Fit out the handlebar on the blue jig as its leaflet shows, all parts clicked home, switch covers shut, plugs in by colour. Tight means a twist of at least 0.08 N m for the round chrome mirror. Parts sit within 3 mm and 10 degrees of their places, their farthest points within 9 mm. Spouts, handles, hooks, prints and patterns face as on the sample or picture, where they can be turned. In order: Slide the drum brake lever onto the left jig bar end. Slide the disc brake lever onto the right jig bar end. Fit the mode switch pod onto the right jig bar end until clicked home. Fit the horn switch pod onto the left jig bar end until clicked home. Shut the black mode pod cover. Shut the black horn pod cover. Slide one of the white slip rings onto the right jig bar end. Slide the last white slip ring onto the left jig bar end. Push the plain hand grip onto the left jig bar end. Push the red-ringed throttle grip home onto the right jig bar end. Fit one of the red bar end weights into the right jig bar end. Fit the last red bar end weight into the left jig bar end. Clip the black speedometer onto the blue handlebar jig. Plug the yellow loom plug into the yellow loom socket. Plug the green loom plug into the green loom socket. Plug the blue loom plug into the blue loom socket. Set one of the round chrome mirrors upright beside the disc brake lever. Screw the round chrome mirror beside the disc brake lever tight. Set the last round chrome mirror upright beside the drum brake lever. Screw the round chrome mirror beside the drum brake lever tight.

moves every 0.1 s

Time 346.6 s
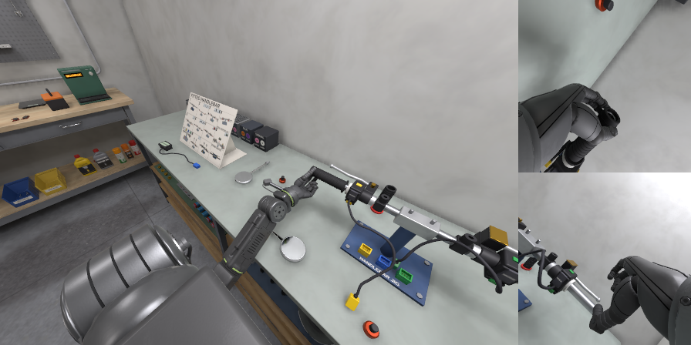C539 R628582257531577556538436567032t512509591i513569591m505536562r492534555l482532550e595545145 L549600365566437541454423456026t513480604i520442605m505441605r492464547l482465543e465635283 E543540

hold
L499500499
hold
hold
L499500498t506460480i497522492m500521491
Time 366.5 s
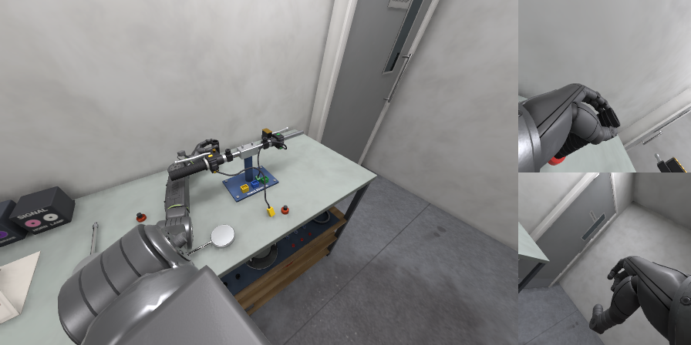C539 R628581257531577556538436567032t512509591i513569591m505536562r492534555l482532550e596546145 L451606425592483536537500407026t512481604i520442605m506442605r491465547l482465543e442615316 E543540

L482490490505504510500
L472486486508506515500
L467484484509507518500
L467481483510508520500
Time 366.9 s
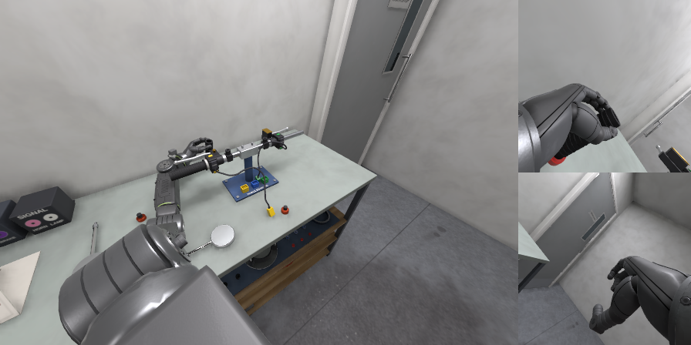C539 R628581257531577556538436567032t512509591i513569591m505536562r492534555l482532550e596546145 L444603421595494530531512406026t512481604i520442605m506442605r491464547l482465543e435612317 E543540

L469478482510508521500
L475473481510508521500
L483467480510508521500
L494458479510508521500
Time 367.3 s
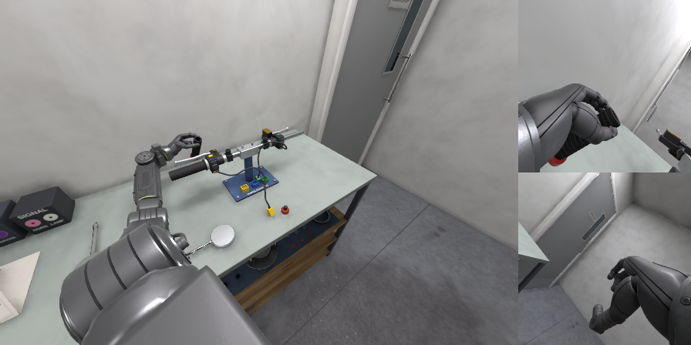C539 R628581257532577556538436567032t512509591i513569591m505536562r492534555l482532550e596546145 L435596415597514522517529406026t512481604i520442605m506442605r491464547l482465543e426605317 E543540

L505451478510508520500
L517444477509508519500
L525440477509507518500
L530438477508507517500e483483498
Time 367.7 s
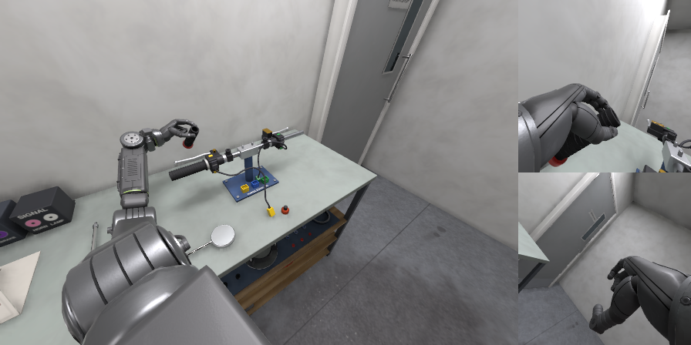C539 R628581257532577556538436567032t512509591i513569591m505536562r492534555l482532550e596546145 L438579408593534516501541409026t513481604i520442605m506442605r491464547l482465543e420602315 E543540

L532438478508507517500e483478502
L535443479508507516500
L539449480508507516500t505468487m498516494r500499500
L544461483508506514500
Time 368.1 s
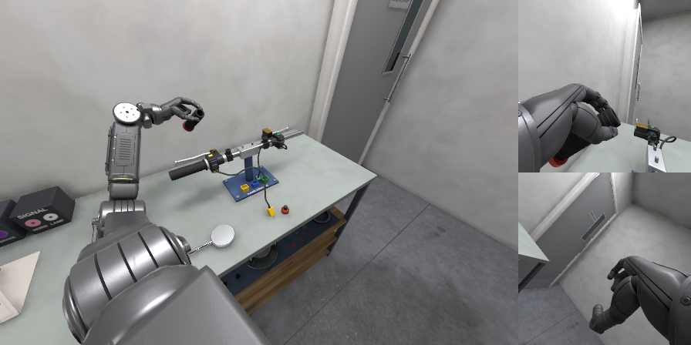C539 R628581257532577556538436567032t512509591i513569591m505536562r492534555l482532550e596546145 L450560401586550514486548414026t513481604i520442605m506442605r492464547l482465543e415594316 E543540

L547472487507505513500
L548485491506504510500
L547494494505504508500
L544502496503503507500
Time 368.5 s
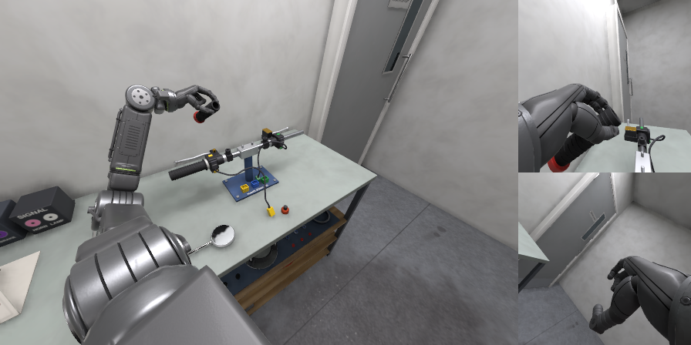C539 R628581257532577555538436567032t512509591i513569591m505536562r492534555l482532550e596546145 L465554398579560513474552418026t515481604i520442605m505443605r492464547l482465543e414589319 E543540

L543505498503503506500
L541507499503502505500e499491504
L541508499503502505500e499488505
L541508499503502505500t501468487e499486506
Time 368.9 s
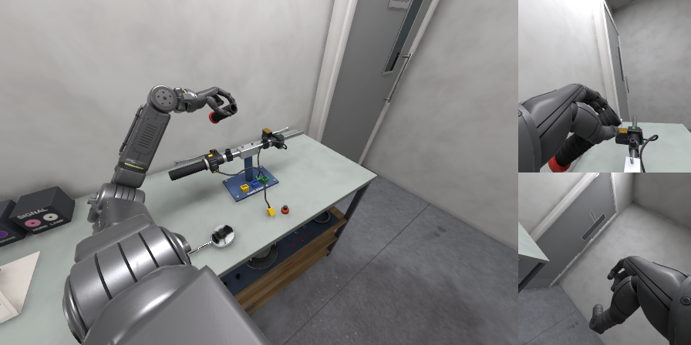C539 R628581257532577555538436567032t512509591i513569591m505536562r492534555l482532550e596545145 L479556398575565513468552421026t515481604i520442605m505443605r492464547l482465543e414586321 E543540

L542509499503502505500e500484508
L542509499503502505500
L541508499503502505500
L541508499503502505500
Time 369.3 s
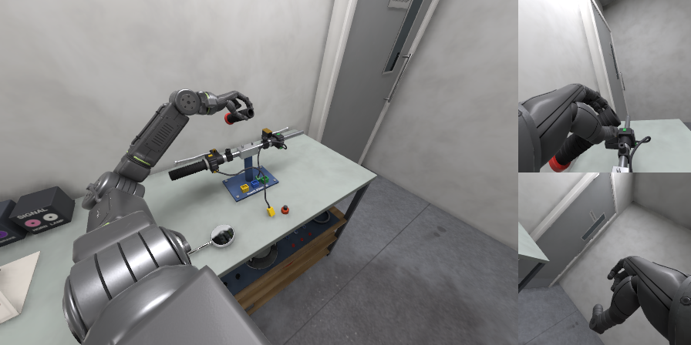C539 R628581257532577555538436567032t512509591i513569591m505536562r492534555l482532550e596545145 L494560397571569513463553424026t514481604i520442605m505442605r492464547l482465543e414580323 E543540

L541508499503502505500
L541508499503502505500
L541508499503502505500
L540508500503501505500t501468487e508418510
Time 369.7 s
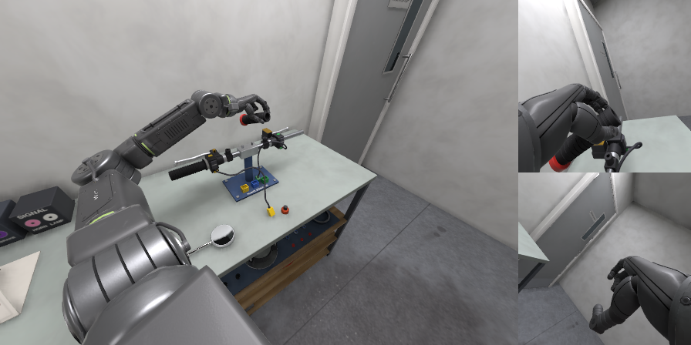C539 R628581257532577555538436567032t512509591i513569591m505536562r492534555l482532550e596545145 L508563397567573514457553426026t514481604i520442605m505442605r492464547l482465543e415566327 E543540

L539508500503501505500e518411509
L540508500503501505500
L542508499503502505500
L544509499502503505500
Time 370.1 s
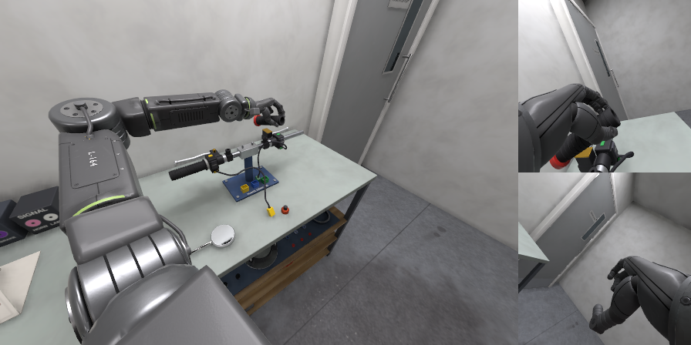C539 R628581257532577556538436567032t512509591i513569591m505536562r492534555l482532550e596546145 L521566397562577516454552429026t512481604i520442605m505442606r492464547l482465543e422539331 E543540

L544509498502503505500
L544508499503502505500
L542507500503502505500
L542507500503502504500
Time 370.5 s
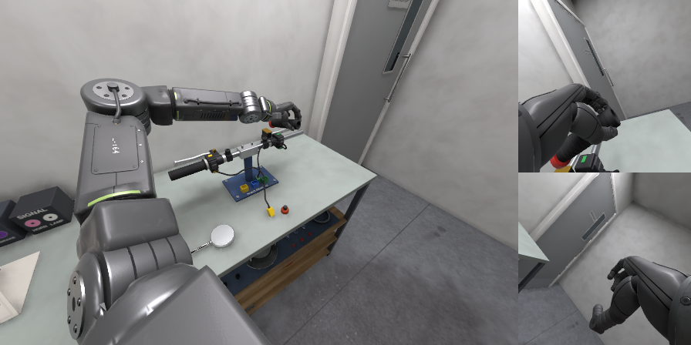C539 R628581257532577555538436567032t512509591i513569591m505536562r492534555l482532550e596545144 L536570397558580516448551431026t512481604i520442605m505442606r492464547l482465543e435535336 E543540

L541507500503502504500
L539507499503502504500
L535506499503501504500
L523503499
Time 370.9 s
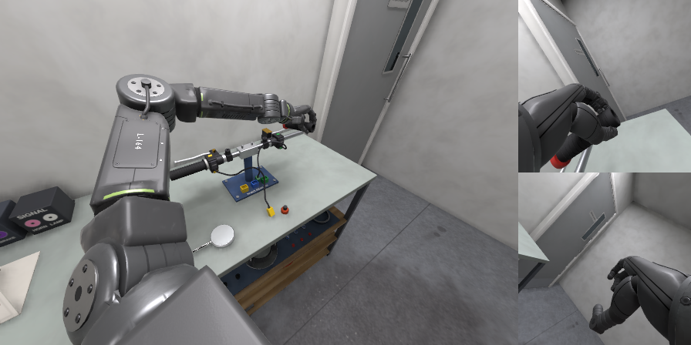C539 R628581257532577555538436567032t512509591i513569591m505536562r492534555l482532550e596545144 L549573397554583517443550434026t512481604i520442605m505442606r492464547l482465543e447534340 E543540

hold
L503499499
L499499499500500500500
hold
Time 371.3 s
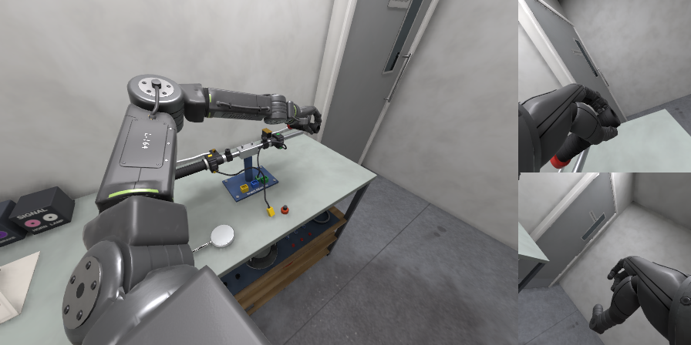C539 R628581257531577556538436567032t512509591i513569591m505536562r492534555l482532550e596545144 L552573396553583517443550435026t512481604i520442605m505442606r492464547l482465543e449535341 E543540

L499499500
hold
hold
hold
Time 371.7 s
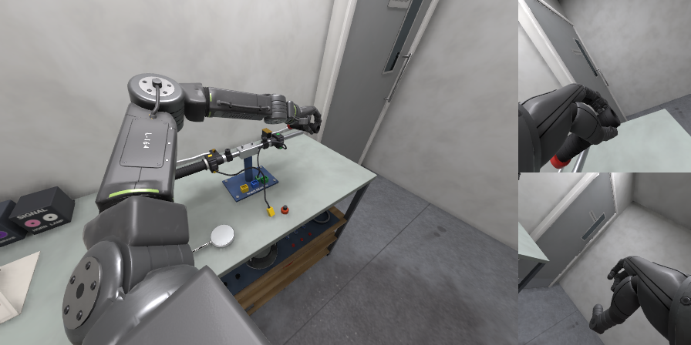C539 R628581257531577556538436567032t512509591i513569591m505536562r492534555l482532550e596545144 L552573397553583517443550435026t512481604i520442605m505442606r492464547l482465543e450534341 E543540

B502497502
B505493505
B507489509
B509486511
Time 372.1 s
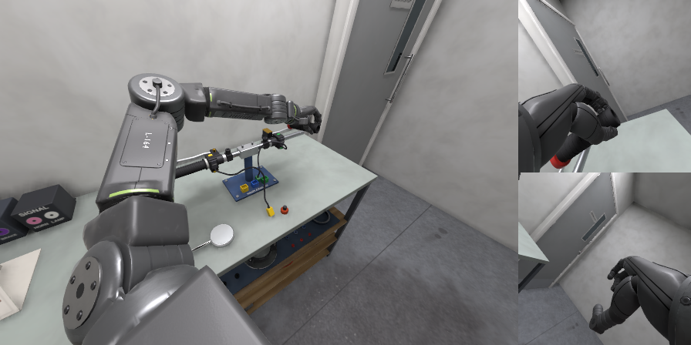C540 R628581257532577555538436567032t512509591i513569591m505536562r492534555l482532550e596545144 L552573397553583517443550435026t512481604i520442605m505442606r492464547l482465543e451534341 E543540

B512483513
B515480516
B517477519
B519473521
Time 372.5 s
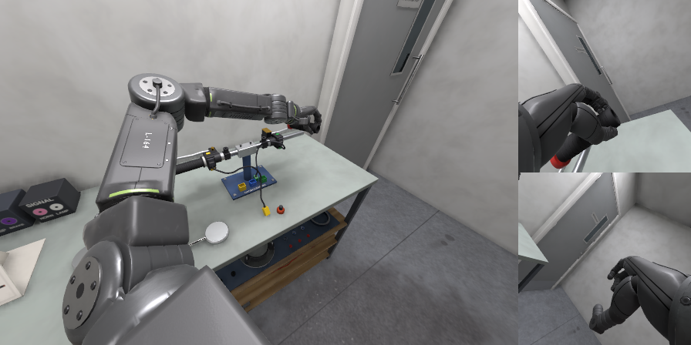C539 R628581257532577556538436567032t512509591i513569591m505536562r492534555l482532550e596545145 L552573397553583517443550435026t512481604i520442605m505442606r492464547l482465543e450534341 E543540

B521470523
B523467526
B525465529
B528462531
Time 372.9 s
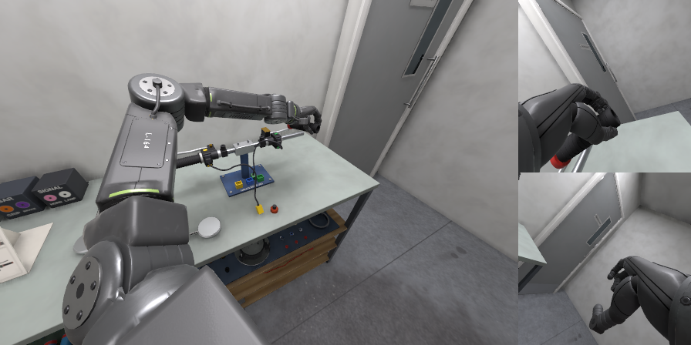C539 R628581257532577556538436567032t512509591i513569591m505536562r492534555l482532550e596545145 L552573397553583517443550435026t512481604i520442605m505442606r492464547l482465543e450534341 E543540

B530459532
B532456534
B533454537
B535452539
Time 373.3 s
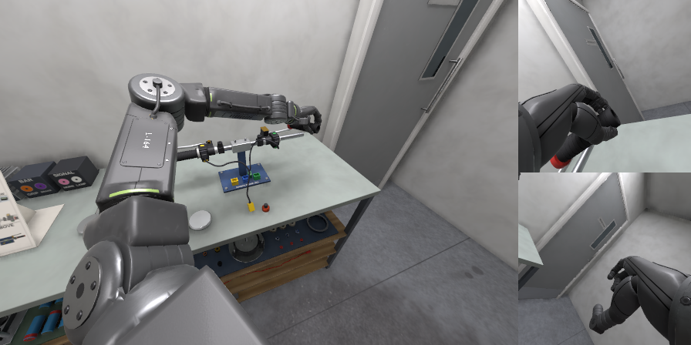C539 R628581257531577556538436567032t512509591i513569591m505536562r492534555l482532550e596545145 L552573397553583517443550435026t512481604i520442605m505442606r492464547l482465543e450534341 E543540

B537450540
B538448542
B540446543
B541445544
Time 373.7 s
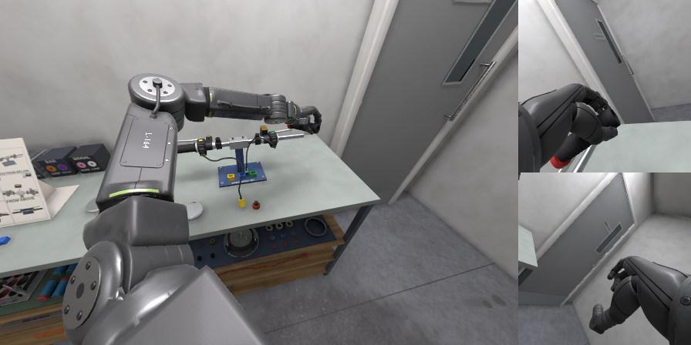C539 R628581257532577556538436567032t512509591i513569591m505536562r492534555l482532550e596545145 L552573397553583517443550435026t512481604i520442605m505442606r492464547l482465543e450534341 E543540

B542443546
B543442547
B544441548
B545440548
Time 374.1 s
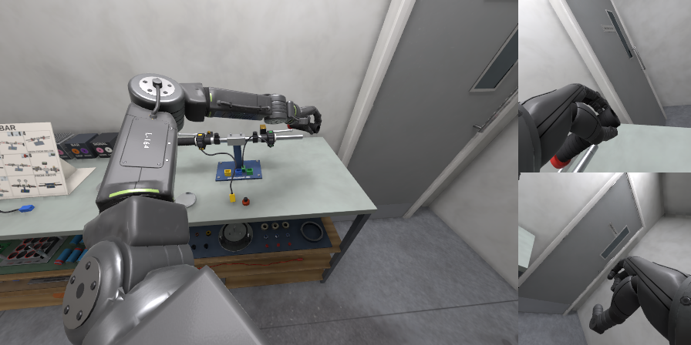C539 R628581257531577556538436567032t512509591i513569591m505536562r492534555l482532550e596545145 L552573397553583517443550435026t512481604i520442605m505442606r492464547l482465543e450534341 E543540

B545439549
B546439549
B546439550
B546438550
